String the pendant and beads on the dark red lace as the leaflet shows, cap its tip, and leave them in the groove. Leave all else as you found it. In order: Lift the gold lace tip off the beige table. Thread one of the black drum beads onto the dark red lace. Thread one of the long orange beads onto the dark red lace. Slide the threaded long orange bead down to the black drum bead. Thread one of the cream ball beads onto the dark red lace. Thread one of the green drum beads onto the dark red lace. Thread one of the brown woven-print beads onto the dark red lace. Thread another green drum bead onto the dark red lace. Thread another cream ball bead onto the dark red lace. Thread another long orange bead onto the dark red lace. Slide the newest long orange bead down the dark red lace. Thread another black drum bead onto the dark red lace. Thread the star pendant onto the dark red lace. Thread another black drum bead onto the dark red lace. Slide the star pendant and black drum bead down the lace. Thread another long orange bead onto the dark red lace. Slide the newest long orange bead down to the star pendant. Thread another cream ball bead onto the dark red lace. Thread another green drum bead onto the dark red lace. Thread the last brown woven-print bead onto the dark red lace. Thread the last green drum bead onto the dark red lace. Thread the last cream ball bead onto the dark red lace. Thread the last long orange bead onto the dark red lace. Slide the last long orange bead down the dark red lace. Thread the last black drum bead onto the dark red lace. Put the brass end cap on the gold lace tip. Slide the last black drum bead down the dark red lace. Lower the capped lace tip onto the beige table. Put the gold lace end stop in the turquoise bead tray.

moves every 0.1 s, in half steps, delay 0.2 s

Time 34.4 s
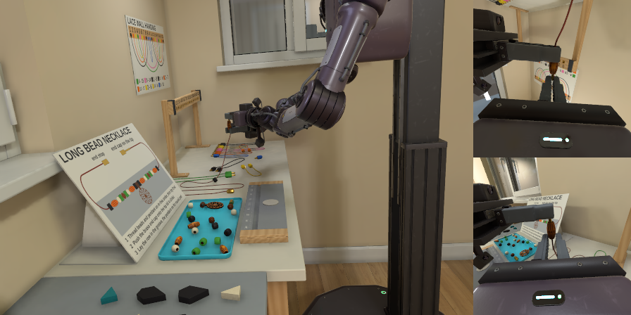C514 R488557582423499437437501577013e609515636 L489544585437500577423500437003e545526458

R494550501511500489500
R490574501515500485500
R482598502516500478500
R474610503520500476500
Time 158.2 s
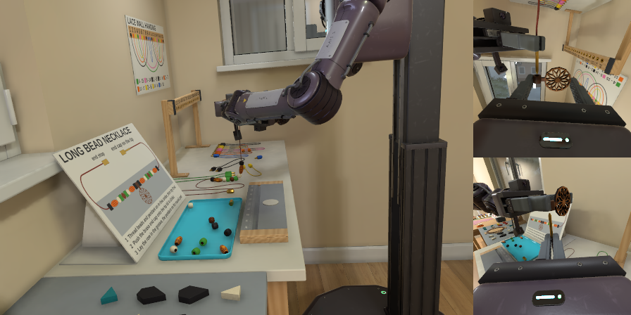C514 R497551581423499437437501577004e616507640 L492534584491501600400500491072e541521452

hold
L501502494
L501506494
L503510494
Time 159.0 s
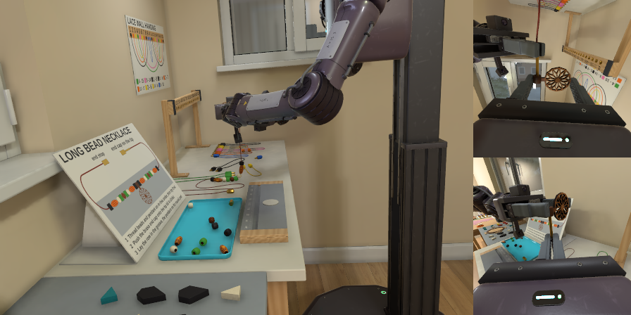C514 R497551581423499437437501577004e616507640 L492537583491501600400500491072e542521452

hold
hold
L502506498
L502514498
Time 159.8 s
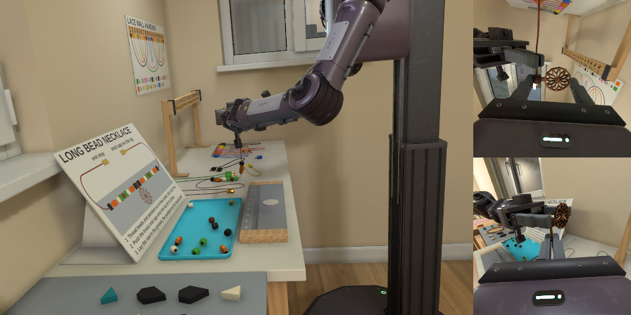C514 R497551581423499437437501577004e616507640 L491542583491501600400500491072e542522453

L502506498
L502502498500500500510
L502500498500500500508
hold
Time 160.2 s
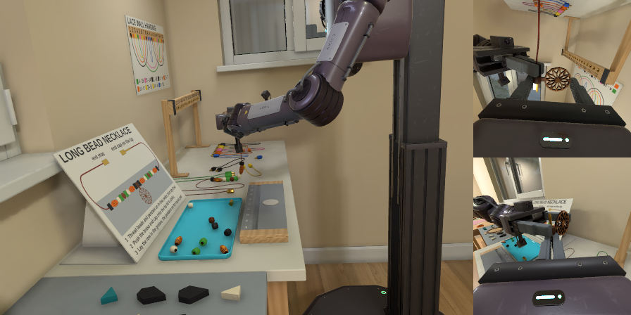C514 R497551581423499437437501577004e616507640 L492545583491501600400500491072e542523454

hold
hold
hold
hold
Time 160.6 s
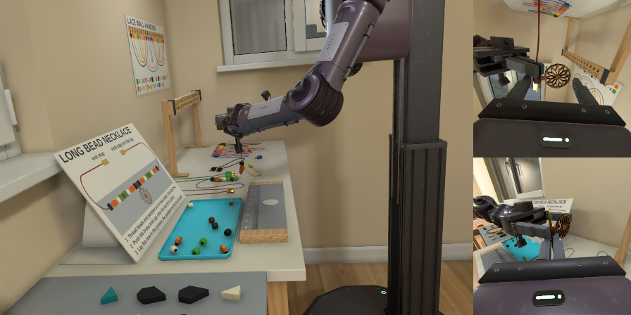C514 R497551581423499437437501577004e616507640 L492545583491501600400500491082e542523454

hold
L503498488500498498500
L503498474497496494460e506496477
L502502458495490488460e516496462
L496508442492482485460
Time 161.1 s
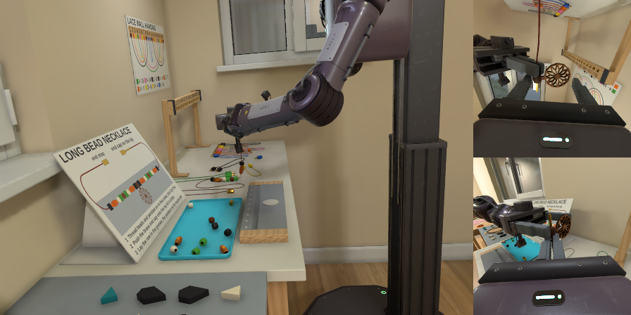C514 R497551581423499437437501577004e616507640 L492545582490501600400501490080e543523453

L494518434488478477500
L489528431485474471500
L483536425483468468500
L482542421481466466500
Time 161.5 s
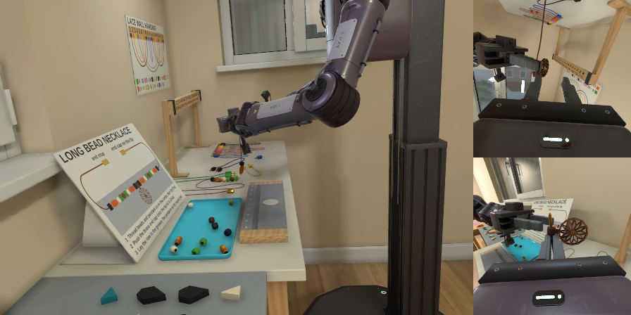C514 R498550581423499437436501577004e616507640 L491547571479510597403512478040e549522443

L482544419480466464500
L482544417480464464500
L484546415480464464500
L486546417480466464500e509482473
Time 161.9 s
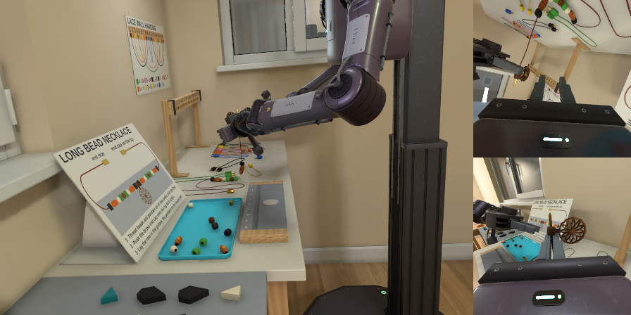C514 R498551581423499437437501577004e616507640 L487556554461531587418531452026e558520434

L486544417480466462500
L486542415480464462500
L490544415478464464500
L492544416478466464500
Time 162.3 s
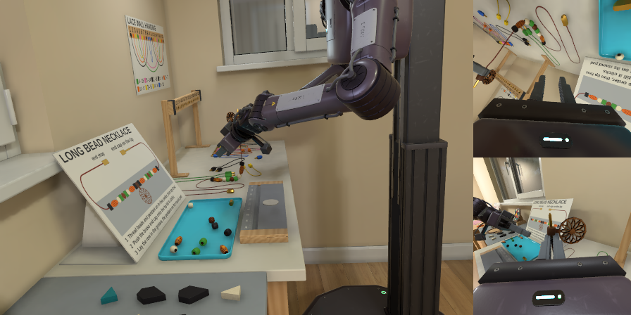C514 R498551581423499437437501577004e616507640 L483567535453556568445542427026e561517427

L490542417480466464500
L490542415480464462500
L492542414480464462500
L494542416480466462500e464504524
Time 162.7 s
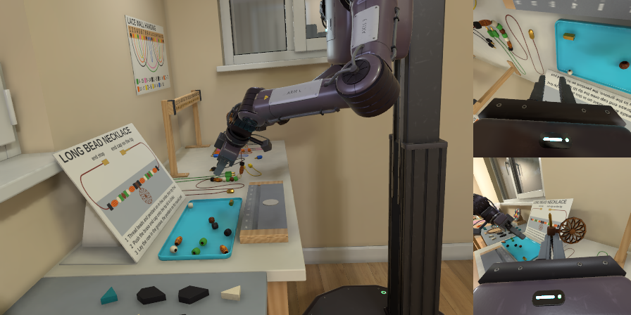C514 R498551581423499437437501577004e616507640 L480577517456578545480540410026e560515426

L494540416478466462500e457504528
L494538418478466464500
L497534426481468466500
L498530436485472469500
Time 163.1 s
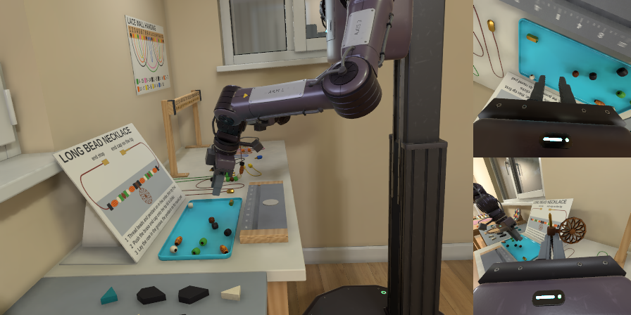C514 R497551581423499437437501577004e616507640 L478586497473594521515526405026e553516431

L499522450488478475500
L502516462490484481500
L501512472493488487500
L500508478495490490500
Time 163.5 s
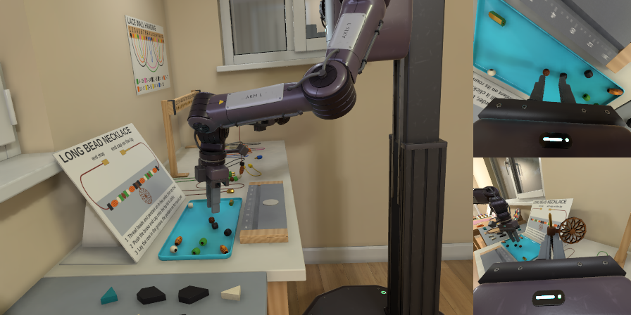C514 R497551581423499437437501577004e616507640 L477593483492600505540508408026e544516438

L501504488
hold
L504500500498500500500
hold
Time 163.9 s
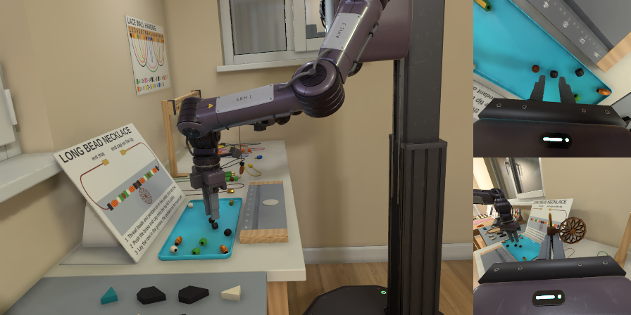C514 R497551581423499437437501577004e616507640 L477595478500600501546501411026e541516441

hold
hold
hold
hold
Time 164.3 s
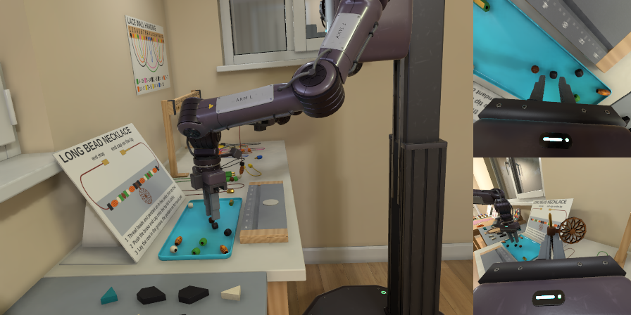C514 R498551581423499437437501577004e616507640 L477595478500600500546500411026e541516441

hold
L502506498
L504516498
L504526498
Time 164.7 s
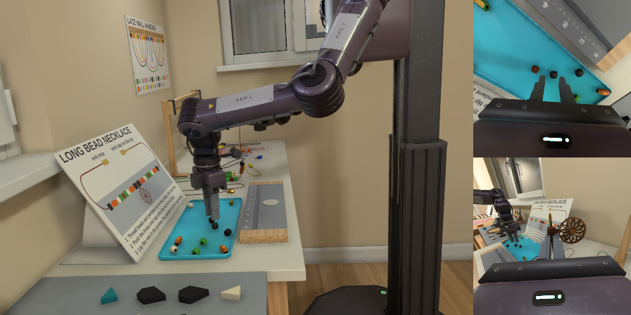C514 R497551581423499437437501577004e616507640 L477595478500600500546500411026e541516441

L504532498
L502528500
L502518500
L502508500
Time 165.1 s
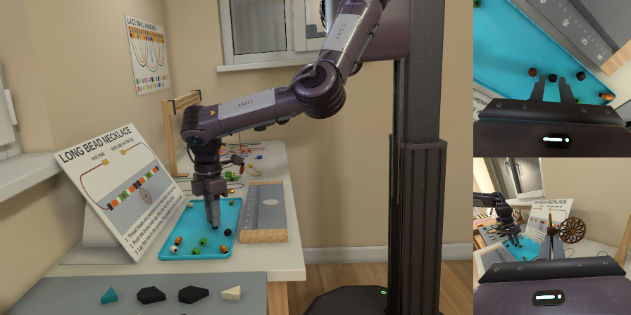C514 R497551581423499437437501577004e616507640 L477601478500600500546500411026e541516441

L502502500500500500483
hold
hold
hold
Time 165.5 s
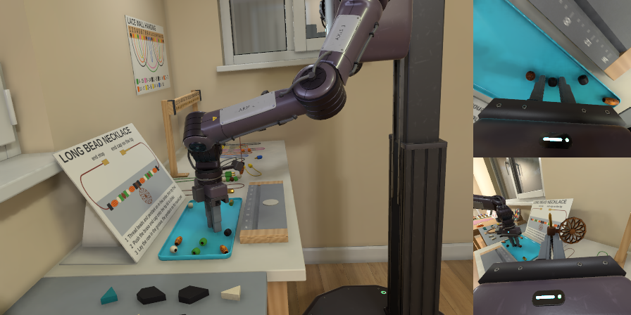C514 R497551581423499437437501577004e616507640 L477604478500600500546500411026e542517442

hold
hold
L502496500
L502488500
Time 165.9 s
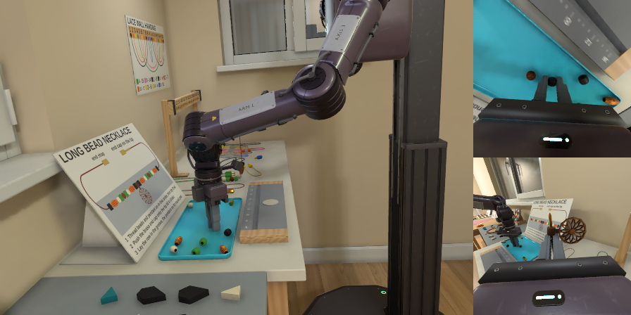C514 R497551581423499437437501577004e616507640 L477604478500600500546500411017e541517442

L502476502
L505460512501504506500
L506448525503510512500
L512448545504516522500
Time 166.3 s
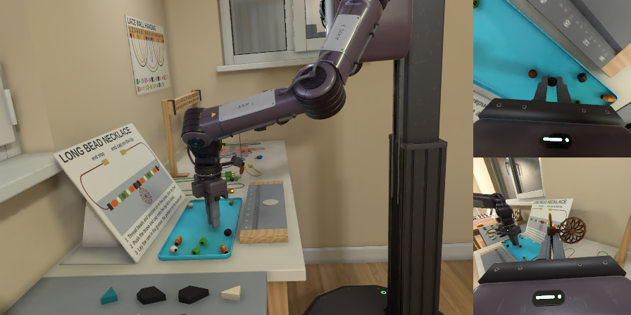C514 R497551581423499437437501577004e616507640 L477600479499600500546501411017e541517442

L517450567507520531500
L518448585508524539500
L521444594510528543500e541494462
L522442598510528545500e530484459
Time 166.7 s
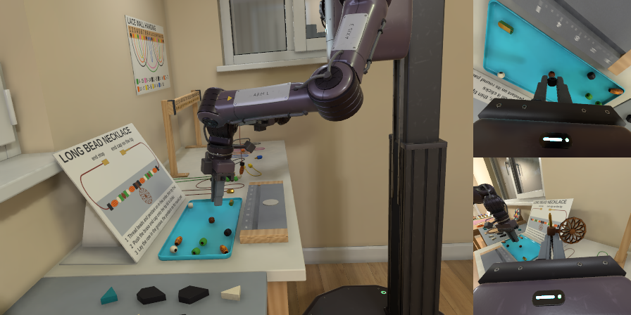C514 R497551581423499437437501577004e616507640 L480588491480598505532512406017e548517436

L522440598510528545500e518476462
L523440594510528543500e505472467
L523440590510528543500e490474477
L521442588510526541500e475480492
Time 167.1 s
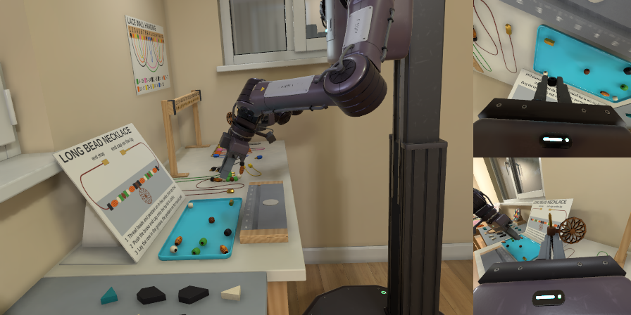C514 R498550581423499437437501577004e616507640 L485576513452585520505525403017e555515428

L520442586508526541500
L523440590508526543500
L527438592508528545500
L527434596509528547500
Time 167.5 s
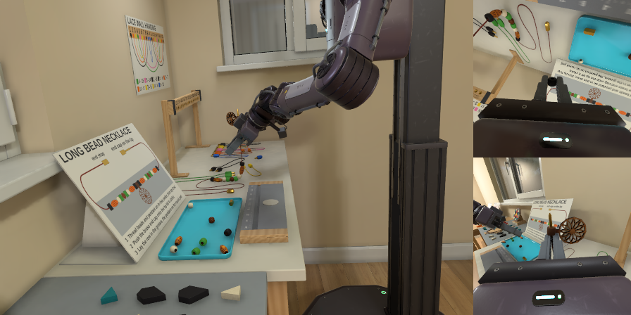C514 R497551581423499437437501577004e616507640 L490563533434565537477529407017e551511426

L528432598511528547500
L530434598511528547500
L531434595510528545500e477520556
L529438590508526541500e473512555
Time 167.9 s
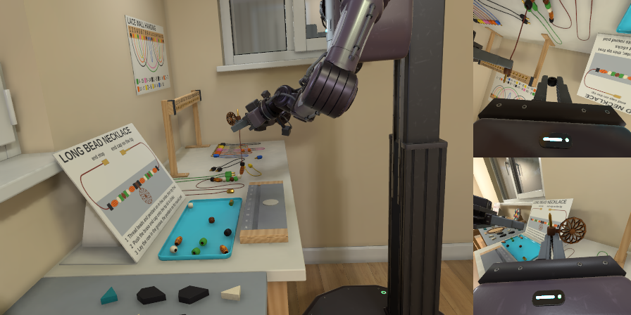C514 R497551581423499437437501577004e616507640 L496548555426537556448522417017e545516437

L524446582508524539500e475508551
L511464571507522533500
L491480557506518525500
L484492540504512518500
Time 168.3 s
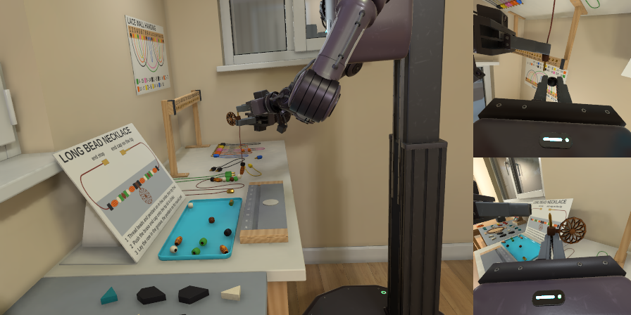C514 R497551581423499437437501577004e616507640 L501536575431510572429508430017e540520449

L486498523501508510500
L493498511501504506500
L498498502
hold
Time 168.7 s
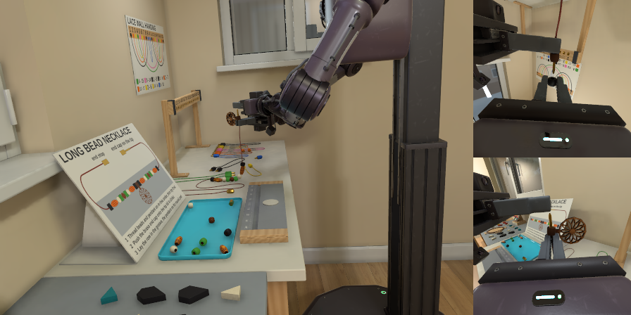C514 R497551581423499437437501577004e616507640 L498534583436500577423500436017e537519456

hold
hold
hold
hold
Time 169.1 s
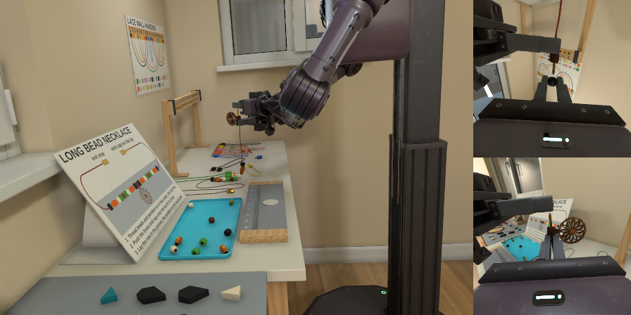C514 R498551581423499437437501577004e616507640 L498534583437500577423500437017e536519456

hold
L502502498502500496500
L500506498501500494500
L500512498499500494500
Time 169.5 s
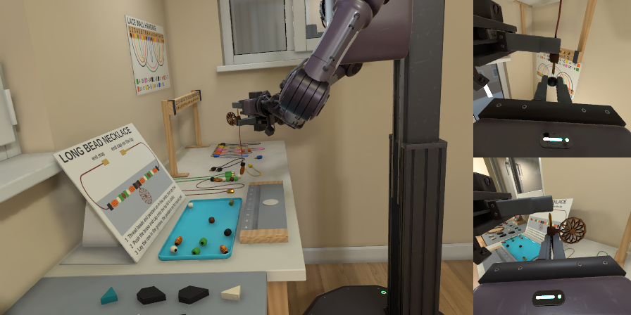C514 R497551581423499437437501577004e616507640 L498534583437500577423500437017e536519456

L500514498500500496500
L502514498
L502512498
L502508498
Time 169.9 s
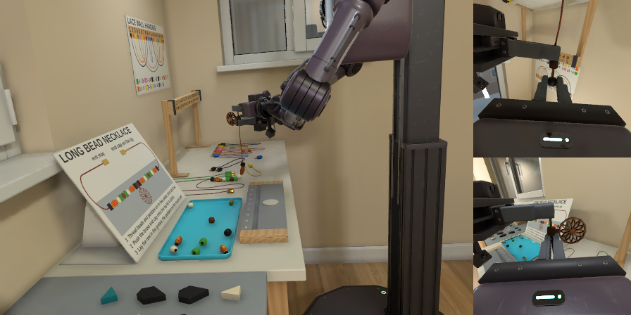C514 R497551581423499437437501577004e616507640 L497538583437503577423503437017e537520456

hold
hold
hold
L502498498500500500510
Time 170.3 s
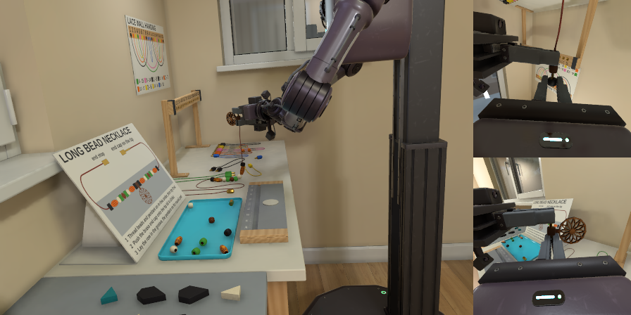C514 R497551581423499437437501577004e616507640 L497539583437503577423503437017e538520456

L502498498500500500506
hold
hold
hold
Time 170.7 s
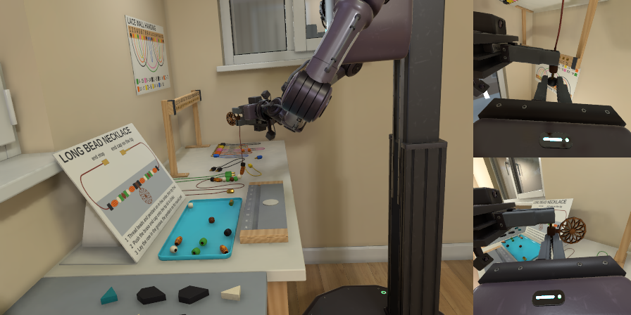C514 R497551581423499437437501577004e616507640 L497539583437503577423504437017e537520456

hold
hold
L502496498
L504492498500500502500
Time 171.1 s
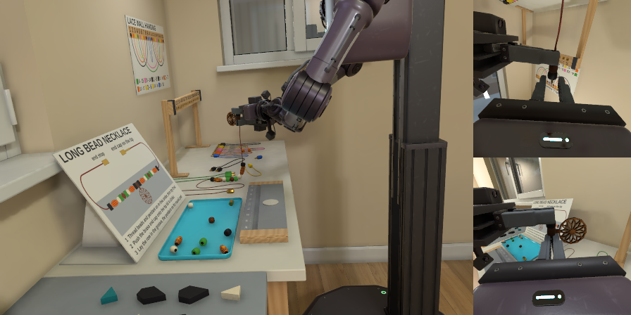C514 R497551581423499437437501577004e616507640 L497539583437503577423504437023e537520456

hold
hold
L502498498500500500477
hold
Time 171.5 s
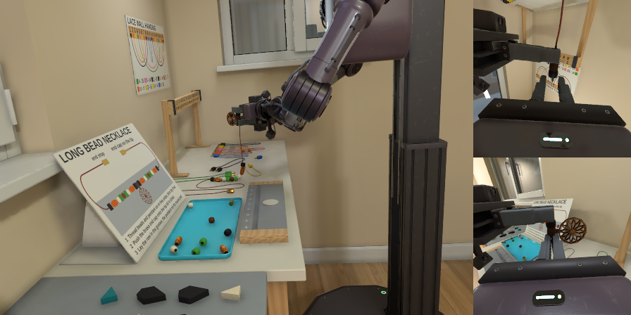C514 R497551581423499437437501577004e616507640 L498538583437502577423503437023e537520456

hold
hold
hold
hold
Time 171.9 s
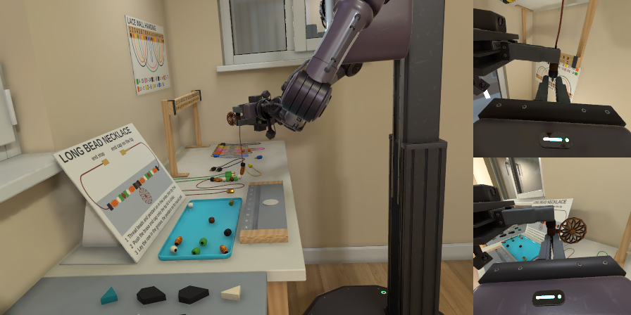C514 R497551581423499437437501577004e616507640 L497538583437502577423503437006e537520456

hold
hold
hold
R502498498500500500519
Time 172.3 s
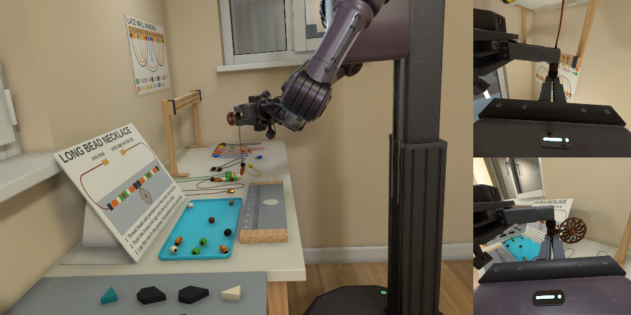C514 R497551581423499437437501577004e616507640 L497538583437502577423503437003e537520456

hold
hold
hold
hold
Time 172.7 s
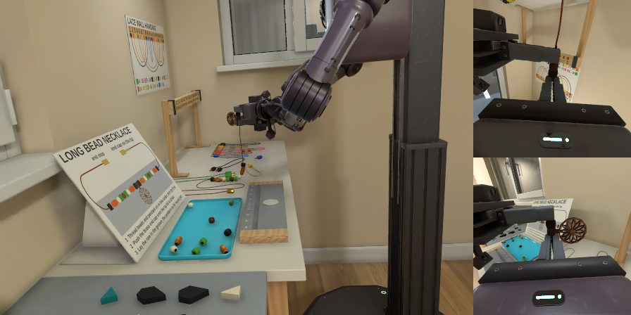C514 R497551581423499437437501577004e616507640 L497538583437503577423503437003e537520456

hold
hold
hold
R504498502
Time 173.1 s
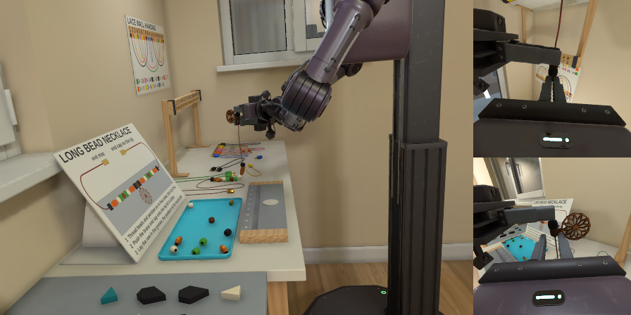C514 R498551581423499436436501577022e616507640 L497538584437502577423503437003e537520456

R513498509
R517492510
R511482505
R500478498
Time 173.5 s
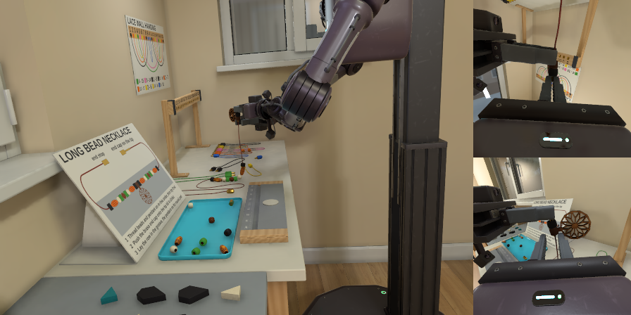C514 R499550582423499436436501577022e616506640 L497538584437502577423503437003e537520456

R489482489
R485488485
R491490487
R497490492500500504490
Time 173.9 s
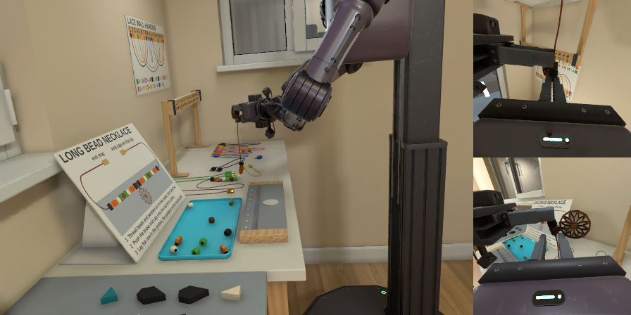C514 R498548582423500437437501577023e617505642 L497537583436501577423503436003e537520456

hold
hold
hold
hold
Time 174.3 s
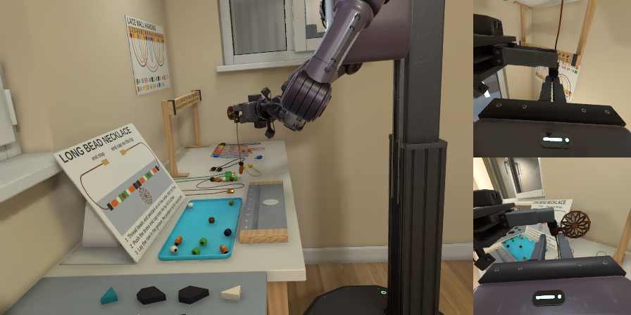C514 R498548581422501437437501578023e616506641 L497537583436501577423503436003e537520456

hold
R501492494
R501498494
R499506494498498502500
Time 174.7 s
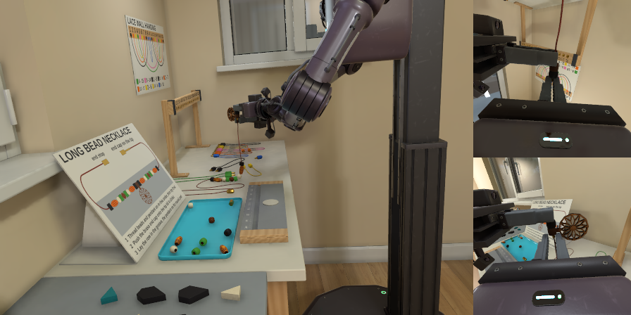C514 R498548581422501437437501578013e616506641 L497537583436501577423503436003e537520456

R499514494
R501520494 L504502500
R504524496
R502524498
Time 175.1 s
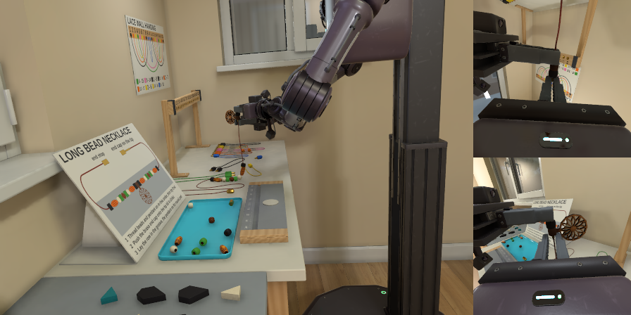C514 R497551581423499436436501577013e615507640 L497538583437502577423503437003e537520456

R502526498
R502528498502500498500
R500536498506500495500
R498546500507500493500
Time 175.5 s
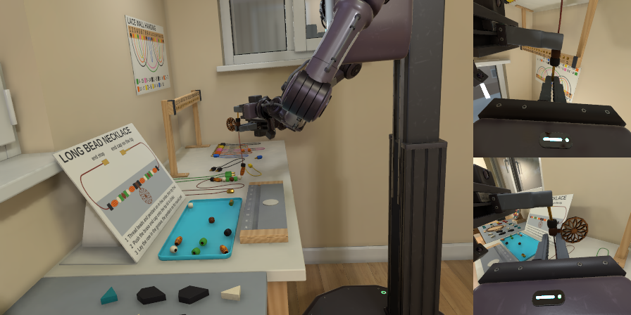C514 R497557581423499436436501577013e614510639 L497538583437503577423503437003e537520456

R498550500507500491500
R496550500505500491500
R496550498505500493500
R496544498506500495500
